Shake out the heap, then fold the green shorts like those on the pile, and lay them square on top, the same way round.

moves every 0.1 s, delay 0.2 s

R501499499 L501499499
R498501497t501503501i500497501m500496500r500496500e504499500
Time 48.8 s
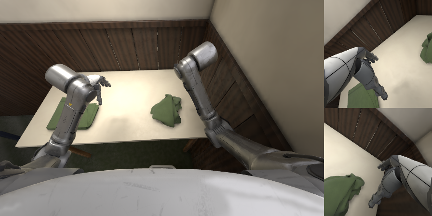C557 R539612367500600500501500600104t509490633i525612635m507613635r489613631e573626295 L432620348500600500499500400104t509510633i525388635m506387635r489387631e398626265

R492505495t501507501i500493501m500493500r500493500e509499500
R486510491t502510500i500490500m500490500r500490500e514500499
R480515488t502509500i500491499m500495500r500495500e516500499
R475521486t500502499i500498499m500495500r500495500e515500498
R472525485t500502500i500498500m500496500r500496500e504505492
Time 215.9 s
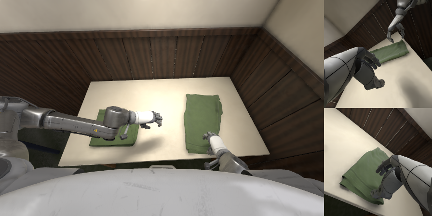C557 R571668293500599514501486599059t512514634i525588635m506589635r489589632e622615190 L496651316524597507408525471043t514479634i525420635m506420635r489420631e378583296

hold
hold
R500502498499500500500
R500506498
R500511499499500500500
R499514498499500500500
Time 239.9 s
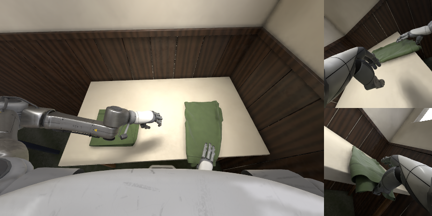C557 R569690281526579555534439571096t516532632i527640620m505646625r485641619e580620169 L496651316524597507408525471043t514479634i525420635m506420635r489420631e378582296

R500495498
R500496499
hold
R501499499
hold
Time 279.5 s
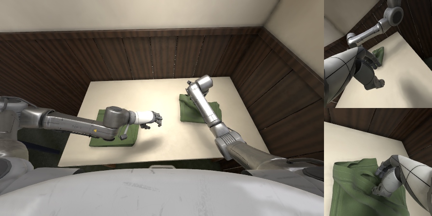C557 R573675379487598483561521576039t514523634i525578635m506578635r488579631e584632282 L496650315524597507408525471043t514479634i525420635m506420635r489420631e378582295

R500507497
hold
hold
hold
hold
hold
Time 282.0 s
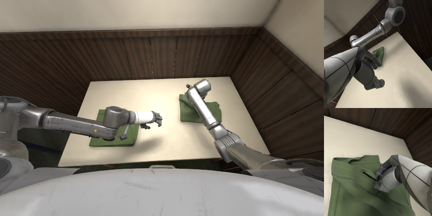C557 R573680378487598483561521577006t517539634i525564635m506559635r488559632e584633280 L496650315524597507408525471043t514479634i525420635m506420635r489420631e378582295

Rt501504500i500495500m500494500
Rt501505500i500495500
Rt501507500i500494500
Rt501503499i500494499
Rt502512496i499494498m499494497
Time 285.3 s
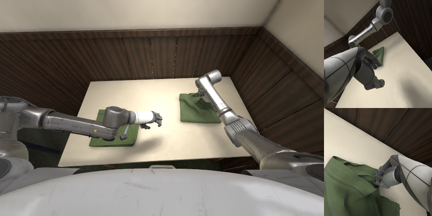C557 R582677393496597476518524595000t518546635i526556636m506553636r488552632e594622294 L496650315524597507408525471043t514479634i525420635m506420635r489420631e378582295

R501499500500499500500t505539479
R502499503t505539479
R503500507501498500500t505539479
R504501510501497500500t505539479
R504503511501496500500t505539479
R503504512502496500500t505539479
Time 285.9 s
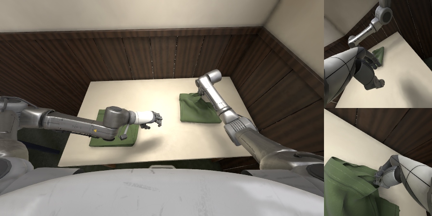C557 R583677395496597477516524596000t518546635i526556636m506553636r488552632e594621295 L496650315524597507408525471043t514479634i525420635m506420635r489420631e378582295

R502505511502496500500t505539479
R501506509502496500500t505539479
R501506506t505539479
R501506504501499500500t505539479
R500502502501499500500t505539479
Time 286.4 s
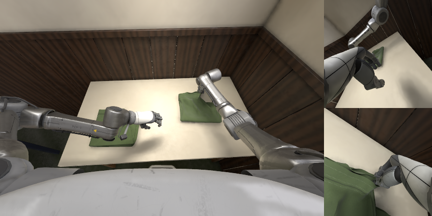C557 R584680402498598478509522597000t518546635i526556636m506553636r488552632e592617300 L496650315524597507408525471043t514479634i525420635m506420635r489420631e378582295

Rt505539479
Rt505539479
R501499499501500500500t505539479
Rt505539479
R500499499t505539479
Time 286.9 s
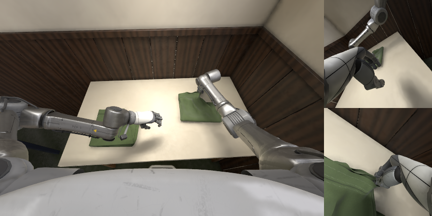C557 R584682403498598479508521597000t518546635i526556636m506553636r488552632e591616302 L496650315524597507408525471043t514479634i525420635m506420635r489420631e378582295

Rt504532483i495482491m500490494r500502500
Rt501513493i498497498m501501497r500508500
Rt499494499i499510500m501512500r500513500
Rt498488500i500513501m500513500r500509499
Rt498486501i499509499m500511500r500508500
Rt499492501i500503499m500504500
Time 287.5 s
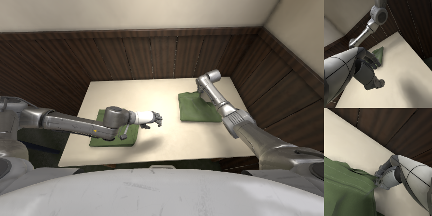C557 R584682403498598479508521598000t518546633i525560636m506558635r488559632e591617301 L496650315524597507408525471043t514479634i525420635m506420635r489420631e378582295

Rt500498500
Ri500499500m500499500
Rt500501500
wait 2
R501492502
R502484505502500500500
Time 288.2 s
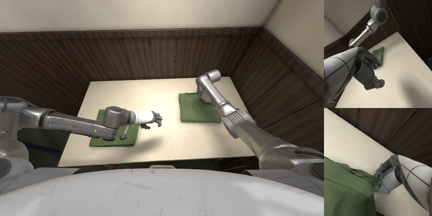C557 R584682403498598479508521598017t516534634i525567635m506567636r488567632e591617301 L496650315524597507408525471043t514479634i525420635m506420635r489420631e378582295

R505474504504499500500e511495500
R508468499505499499500
R512461489507497500500
R517459478509496500500
R519464470510495500500
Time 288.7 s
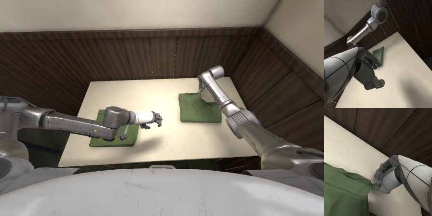C557 R586672405499599485507515599016t516534634i525567635m506567636r488567632e596616300 L496650315524597507408525471043t514479634i525420635m506420635r489420631e378582294

R518473465509495500500
R516481460508496501500
R515485455507497501500
R515488450507497501500
R514491448508496501500
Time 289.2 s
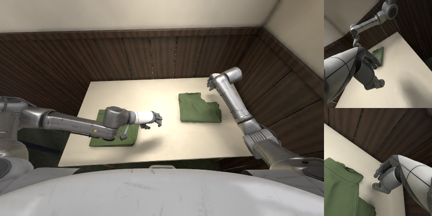C557 R594656392501600501499499600016t516534634i525567635m506567636r488567632e612623279 L496650315524597507408525471043t514479634i525420635m506420635r489420631e377582295

R513495448508496501500
R512498448507496501500
R512501449507496501500
R512503450506497501500
R511505450506497501500
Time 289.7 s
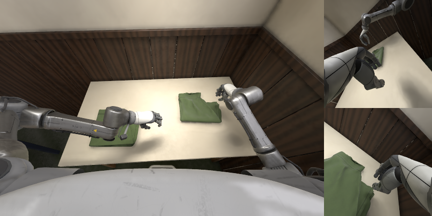C557 R602650366499599517493483598016t516534634i525567635m506567636r488567632e623627247 L496650315524597507408525471043t514479634i525420635m506420635r489420631e377582295

R510507451506497501500
R509508455506497501500
R507509461505497501500
R505508470504498501500
R503506479502499501500
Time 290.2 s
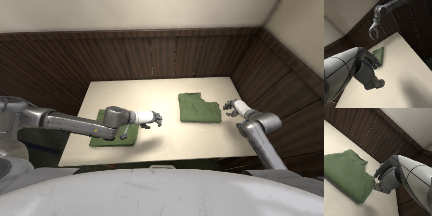C557 R607652341496596529487471595016t516534634i525567635m506567636r488567632e625624214 L496650315524597507408525471043t514479634i525420635m506420635r489420631e378582295

R502504489501499500500
R501501496
hold
hold
hold
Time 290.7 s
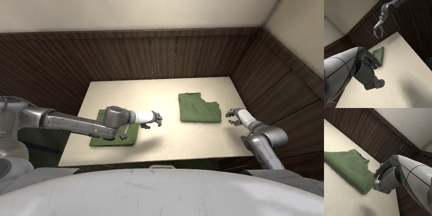C557 R609655329495594534484466593016t516534634i525567635m506567636r488567632e624620202 L496650316524597507408525471043t514479634i525420635m506420635r489420631e378582296

hold
R499500499
hold
R499499499
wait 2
R499500500499500501500t500498500i500501500m500501500r500502500 L505500501500498500500t500502500i500498500m500498500r500497500
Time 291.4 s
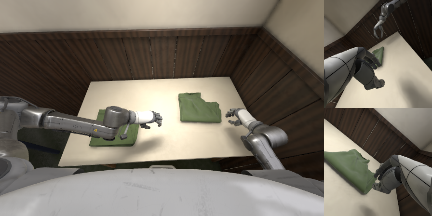C557 R609656329495594534484466593016t516534634i525567635m506567636r488567632e624620202 L496650316524597507408525471043t514479634i525420635m506420635r489420631e378582296

R497501502t499495500i500505500m500505500r500505500 L510500503500495500500t499505500i500494500m500494500r500494500
R496502504498501500500t499492500i500508500m500508500r500508500 L516501505500492500500t499508500i500491500m500491500r500491500
R496502505497501500500t498490500i500510500m500510500r500510500 L522502506499489500500t498510500i500490500m500490500r500490500
R494503506497501501500t498489500i500511500m500511500r500511500 L526503509499486500500t498511500i500489500m500490500r500489500e526529507
R494505507497501501500t498489500i500511500m500511500r500511500 L529504510499485500500t499509500i500491500m500492500r500492500
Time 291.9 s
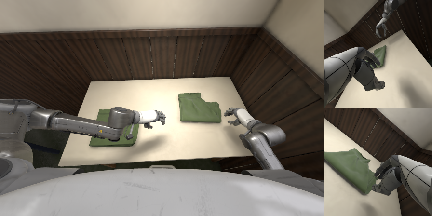C557 R608656331494595531485468594029t515528634i525573635m506573635r488574632e624621204 L501651318523597509411525462057t513485634i525413635m506412635r489412631e381587296

R494505508497502501500t498489500i500511500m500511500r500511500 L530505511499484500500m500495500
R494505507497502501500t498489500i500511500m500511500r500511500 L529506511499484500500
R494505507496501500500t498489499i500511500m500511500r500511500 L528506511499484500500
R494506507496501500500t499492499i500508500m500508500r500508500 L527507512499484501500e540528503
R495506507497501501500 L527508512499483501500e541525503
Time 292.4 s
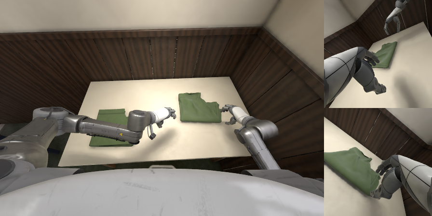C557 R605660335493596526488474596064t512511635i525591636m507591636r488592632e622625210 L517654324520597511425523438077t511495634i525402635m506403635r489402631e397604299

R495506507497502501500 L526508512499483500500
R495506507497502500500t500499500 L526508514498484500500
R495506507496501500500 L526509515498484500500
R495506508496501501500 L527509517498484500500
R496507508497501501500 L528510519497484501500e546511502
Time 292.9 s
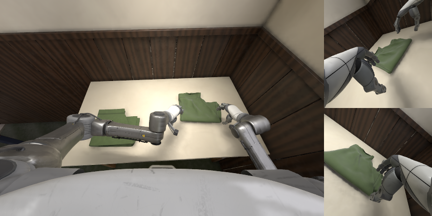C557 R602664339493598519491480598077t511504634i525597636m507597636r488598632e620628218 L531659332516598512447519417077t511496634i525402635m506403635r489402631e419618300

R495507508497501501500 L527512519497484501500e546508502
R495508507496501500500 L526514518497485500500e545507498
R496508506497501500500 L522515515497485500500e542506494
R497511504497502501500 L517517513498484500500e539505492
R497514503497502501500 L511520508498485500500e532506491
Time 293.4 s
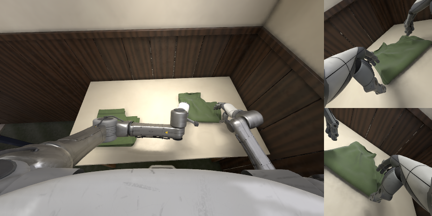C557 R600669343492599512493487599077t511504634i525597636m507597636r488598632e619630225 L546666342511599510474512404077t511496634i525402635m506403635r489402631e443624299

R498517502498501500500 L506523504498488500500
R499523500499500500500 L502527502499493500500
R499528499 L500529500
R499525499 L499525499
R499518499 L499518499
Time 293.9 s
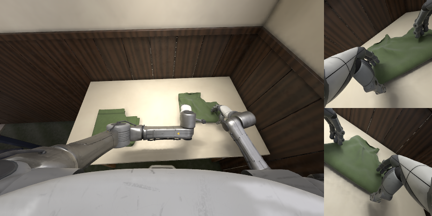C557 R600679344490599508495492600077t511504634i525597636m507597636r488598632e615632228 L550679346509599507494508400077t511496634i525402635m506403635r489402631e458627294

R499509499 L499509499
Rm500501500
hold
Lr500499500
hold
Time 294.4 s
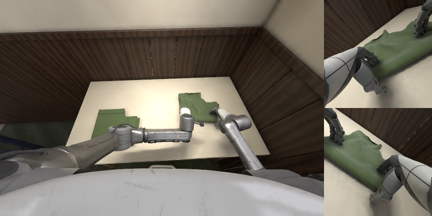C557 R600686345491599509495491599077t511504634i525597635m507597635r488598632e613634228 L550686346509599508494509401077t511496634i525402635m506403635r489402631e459629291

Lm500499500
Rt500503500i500498500m500498500r500499500 L499500500t500498500i500504500m500502500r500503500
R499500501t501506500i500495500m500494500r500495500 L499500501t501495500i500507500m500506500r500506500e500497504
R499501502t501509500i500492500m500491500r500492500 L499500502t501492500i500510500m500509500r500509500
R499501503t502511500i500490500m500489500r500490500 L499500503501500500500t502490500i500511500m500511500r500511500
R499500502500500500500t502511500i500489500m500488500r500489500 L500500503t502489500i500511500m500512500r500511500
R499500501t502510500i500488500m500488500r500489500 L500500502t502490500i499512500m500512500r500511500
R499501501500500500500t501509500i500488500m500488500r500489500 L500500502501500500500t502490500i499512500m500512500r500511500
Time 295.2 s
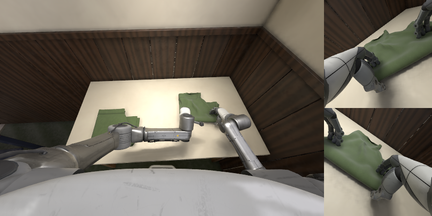C557 R600686346491599509495490599061t512513634i525590635m507591635r488590632e613634229 L550686347509599509494510401061t512488634i525411635m507410635r489411631e459628292

R499501501501500500500t501508501i500495500m500489501r500495500 L499500502t501491500i500504500m500505500r500505500
R499501501t500502500i500495500m500495500r500495500 L499500502t500497500i500504500m500506500r500504500
R499502501500500500500t500503500i500496500m500500499 L499500502501500499500t500497500i500503500m500505500
R499502502500500500500t501508498i499495499m500496499r500496500 L500501503t500499500i500501500m500501500r500503500
R499501502501500500500t502523494i499488496m500492498r500496500 L500501503501500500500t501483496i499508498m500505498r500504500
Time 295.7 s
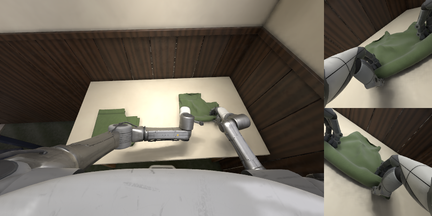C557 R600686348491599511495488599038t514524634i525578636m507579636r488577632e612634230 L550686349509599510494511401038t514476634i525423635m507421636r489424631e460628293

R499501502501500500500t504535488i498481494m499488497 L499500503502500500500t503469491i498516496m500509497
R500501502501500500500t503532488i498483495m499489497r500498500 L499500502502500500500t503466488i498518495m499510497
R499501502502500500500t501517493i499489497r500497500 L499501502502500500500t501480492i499513496r500503500
R499501501502500500500t499508498i500493499m500495500r500496500 L499501502502500500500t499492498i500508498m500504500r500504500
R500501501502500500500t499503500i500495500m500497501r500496500 L499501502502500500500t499498500i500506499r500504500
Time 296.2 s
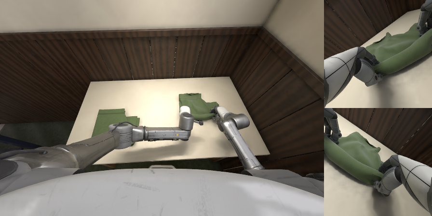C557 R600686350491599514495486599009t518544630i524566633m506571633r488571632e611635231 L551686351509599514494514401010t518457630i524432634m507430633r489429631e460627293

Rt499500501i500496500r500496500 Lt499501501i500504500m500502501r500504500
Rt499499501i500498500 Lt499502501i500503500
Rt499498501i500499500r500497499 Lt499502501i500501500r500503500
Rt499498501m500499501 Lt499502501
Rt499498501i500500501 Lt499502501i500499501m500500501
Lt499502501
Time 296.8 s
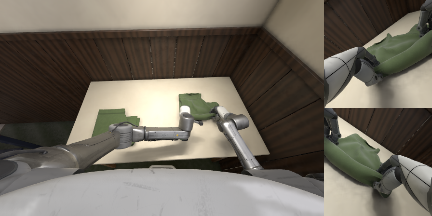C557 R600686351491598517495483598013t517538633i525565634m506568634r488564631e611635231 L551686352509598516494517402013t517462633i524434634m506433634r489435631e460627293

Rt500499500r500498500 Lr500502500
Rt500505499i500497499m500497500 Lt500495499i500503499m500501500
R499502498501501500500t501518494i499491496m500494498 L500501499501500499500t502482494i499510497m500505498r500503500
R499501498502501500500t503529488i498484494m500491497 L500500499502500499500t503470488i498516494m500509497
R499501499502500500500t504533485i498482493m500489496r500499500 L499500500503500500500t504467484i498519492m500510496
R499501502502500500500t503531485 L499500502503500500500t503469485
R500501503502500500500t503531485r500498500 L500500502502500500500t503469485m500509496r500502499
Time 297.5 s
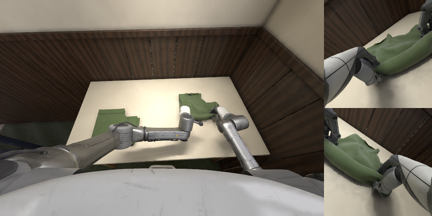C557 R599686351491598519496481598009t517540633i524563634m506566634r488563631e610636230 L551686352510598518494519402009t517461633i524436634m506435634r489437632e460628293

R500501503502500500500t503531485i496482492m499489496r500497500 L500501503502500500500t503469485i497519493m499510497
R499501502502500501500t504531485 L500500503502500500500t504468484m499510496r500503499
R499501501502500500500t504532485m499488496 L499500501502500499500t504468484i497520492m499511496
R499501500501500500500t504532485i498481492r500498499 L499500500t504467484r500503500
Rt504532484i498480492r500498499 Lt504467484i496520492
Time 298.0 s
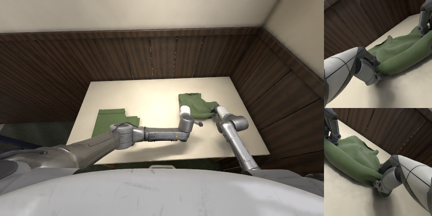C557 R599686352490597523496477597007t517541633i524563634m506565635r488561632e609636230 L551686354510597522494523403008t517460633i525437635m506436634r489438631e461628293

Rt504532484m500488495r500497499 Lt504466484m500511496r500503500
Rt504533484 Lt504466484
Rt504533484 Lt504466483i495520491m500512495r500503499
R499501500t504533484 Lt504465483r500504499
R499500500t504533484 L499500500t504465483
R500497501t504533484 L499497501t504465483
R500492501t504533484m500488495 L499492501t504465483i496521491
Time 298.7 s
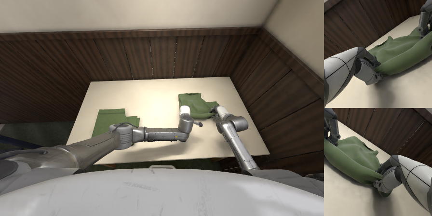C557 R599686353490597524496476597006t517541633i526562635m506564635r488561632e608636230 L551686354510597524494524403007t517460633i526437635m507437635r489440632e460628293

R499487502501500500500t504533484 L499487502501500500500t504465483e498496506
R499482503t504533483i495480491r501497499 L499482502t504465483e498495508
R500478504501500500500t504533483m499488495 L499478502501500500500t504465482m499512495e498495507
R500476506t504533484 L499476504t504464482e498495507
R500476506t504533484i499479491r500497500 L499476505t504464482e499494509
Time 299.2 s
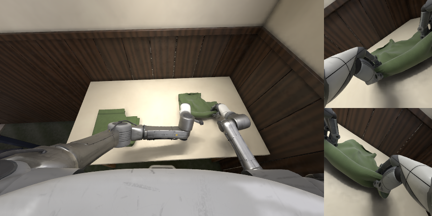C557 R599681353490596524496475597006t517541633i525562635m507563635r488561632e609635229 L551681354510596524494525403006t517460634i529439635m507437635r489440632e459626294

R500476507t504533484 L499477507t504464483
R499476508t504533484 L499477508t504464483r500504499
R499477509t504534483 L499477509501500500500t504464482
R500480508t504534483 L498480508t505464482i493520491m499513495
R500483507t504534483 L499483507t505464482
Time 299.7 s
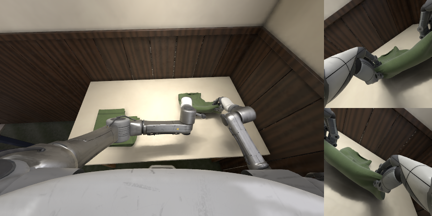C557 R599668357490596525496475597006t517541633i527562635m507563635r489560633e613634234 L551668358510596525494525403006t517460634i529439635m507437635r489440633e458624298

R499487505t504534483m499488494 L499487506t505463482
R499491503t504534483 L499491503t505463482i490517493m499514494r500505499
Rt504534483 L499495501t505462482e500495505
R499497500t504534483 Lt505462481i491519492
Rt504534483 Lt505463481i493522490m499514494
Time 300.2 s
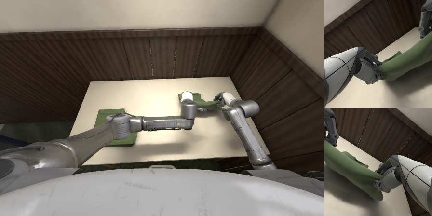C557 R600661361490596525496475597005t517541633i527562635m506563635r489560633e616632238 L551660362510596525494526404005t517460634i529440635m507437636r489441633e458621301

Rt504534483 Lt505462481r500509496
Rt504534483 Lt505462481i490519491m499515493
Rt504534483 Lt505462481i494522490
Rt504534483 Lt505463481i496524489
Rt504534483 Lt505463481
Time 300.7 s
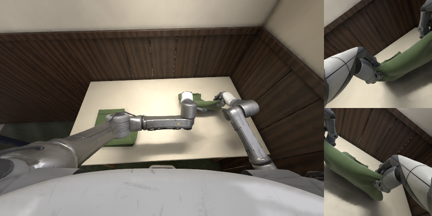C557 R600661361490596525496475597005t517541633i527562635m506563635r489560633e616632239 L551661362510596525494526404004t517459634i525439636m506439636r489446631e458620302

Rt504534483 Lt505462481i492521491
Rt504534483 Lt505462481i494522490
R499497500t504534483 L498497500t505462481i495524489
R499493501t504534483 L498493502t505463481
R499488504t504534483 L498488504499500500500t505463481
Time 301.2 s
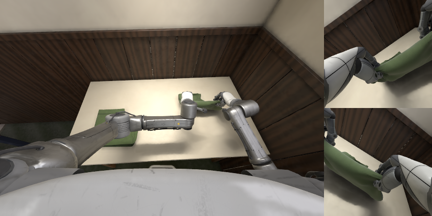C557 R600661361490596525496475597005t517541633i527562635m506563635r489560633e616632239 L551661362510596525494526404004t517459634i522438637m506439636r489447631e458620302

R500484506t504534483 L499484506t505462481r500505498
R499480508499500500500t504534483 L499480508499500500500t505462481m499513494
R499477509498500500500t504534483 L499477509498500500500t505462481
R498475509t504534483 L498476509t505462481m500514494
R498475508498499499500t504534483 L498476508499500501500t505462481r500506497e502487512
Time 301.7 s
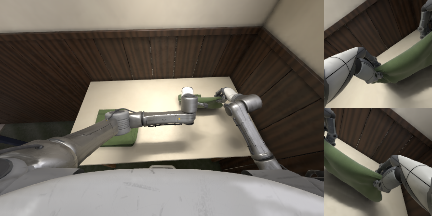C557 R599653365490597524496476597005t517541633i527562635m506563635r489560633e618631243 L550653366510597523494524403004t517459634i526439636m506439636r489446632e458618305

R498476506t504534483 L498476506499500501500t505462481e502488512
R498477504498500500500t504534483 L498477503498500500500t505461480e502490509
R497478502t504534483 L496479501498500500500t505461480e500492507
R494479500499499500500t504534483 L493479500t505461480e498493507
R490480500499499500500t504534483 L489481499499500500500t505461480e495495506
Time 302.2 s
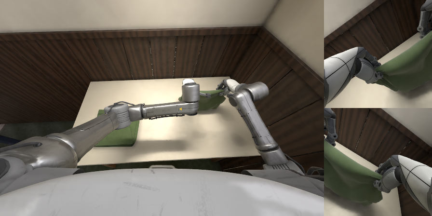C557 R599641369490597520496479598005t517541633i527562635m506563635r489560633e622627252 L550641369510597520494521402004t517459634i526440636m507439636r488447631e458613310

R486481500t504534483 L485481499499499500500t505461480e492495505
R482481500499499499500t504534483 L482482499499499500500t505461480
R479482500t504534483 L479482499t505461480
R477484499499499500500t504534483 L477484499499500501500t505461480
R478486499t504534483 L478486498t505461480
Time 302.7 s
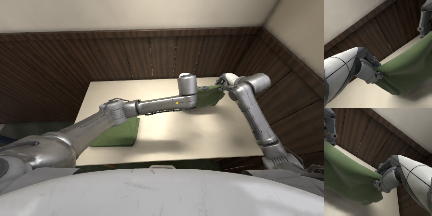C557 R592632369491598519495481598005t517541633i527562635m506563635r489560633e623624258 L543631369510598519495519402004t517459634i526440636m507439636r488447631e454610312

R481488499499500500500t504534483 L481489498499499500500t505461480
R486491499499500500500t504534483 L486492499499499500500t505461480
R491494499t504534483 L491494499t505461480
Rt504534483 Lt505461480
Rt504534483 Lt505461480
